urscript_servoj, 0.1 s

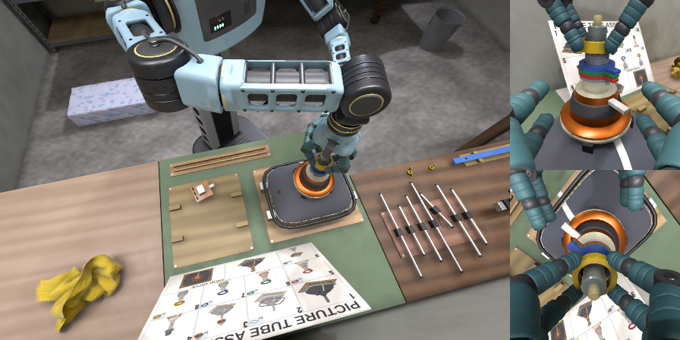R joints 102 20 -98 65 -78 91 -151, 572 -108 249, 0 0 -100, 96 26 0, 21, tips 19 -19 130, 19 18 130, -19 20 130, -19 -20 130. L joints 35 31 -54 94 -65 18 -160, 545 -49 193, 43 -90 -7, -90 -43 0, 87, tips 19 52 131, 19 -51 131, -19 -51 131, -19 51 131. Torso joints 669. Base. Camera 657 -395 723, -33 29 -90, 68 74 -2
servoj([1.7830, 0.3412, -1.7181, 1.1293, -1.3575, 1.5862, -2.6324]) # right
rq_move(206) # right
set_thumb([0.019, -0.019, 0.130]) # right
set_index([0.019, 0.018, 0.130]) # right
set_middle([-0.019, 0.020, 0.130]) # right
set_ring([-0.019, -0.020, 0.130]) # right
servoj([0.6126, 0.5448, -0.9477, 1.6466, -1.1267, 0.3225, -2.7941]) # left
rq_move(57) # left
set_thumb([0.019, 0.052, 0.131]) # left
set_index([0.019, -0.051, 0.131]) # left
set_middle([-0.019, -0.051, 0.131]) # left
set_ring([-0.019, 0.051, 0.131]) # left
set_torso([0.669])
set_base([0.000, 0.000, 0.0000])

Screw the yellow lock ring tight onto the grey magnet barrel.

servoj([1.7801, 0.3415, -1.7187, 1.1315, -1.3592, 1.5821, -2.6315]) # right
rq_move(241) # right
set_thumb([0.019, -0.012, 0.128]) # right
set_index([0.020, 0.004, 0.125]) # right
set_middle([-0.018, 0.004, 0.124]) # right
set_ring([-0.018, -0.003, 0.124]) # right
set_index([0.019, -0.052, 0.131]) # left
set_base([0.000, 0.000, 0.0005])
